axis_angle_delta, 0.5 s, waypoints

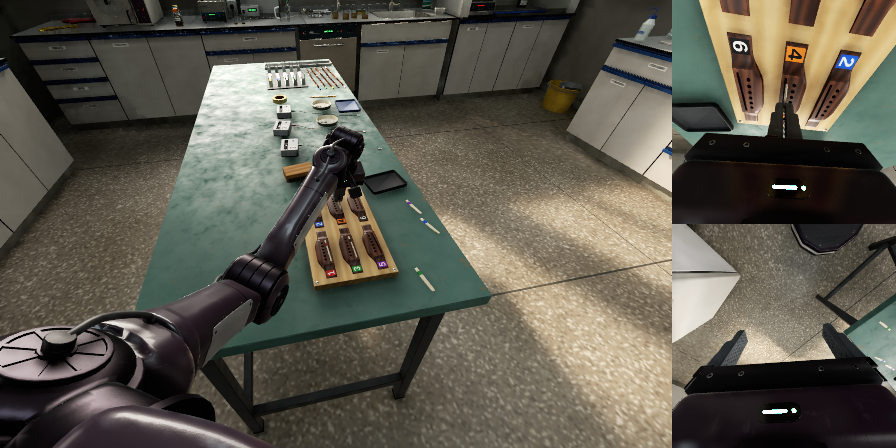R 435 -344 290, 0 0 -100, 0 100 0, 110. L 701 355 55, 24 22 -95, -69 73 0, 2. Camera 128 41 569, 63 35 -69, 49 -87 0

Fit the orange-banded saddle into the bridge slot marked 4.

right position: 0.0 -0.1 0.0
left position: -0.1 -0.1 -0.4; rotation: 0.36 0.82 0.45 0.1; gripper: 0.0
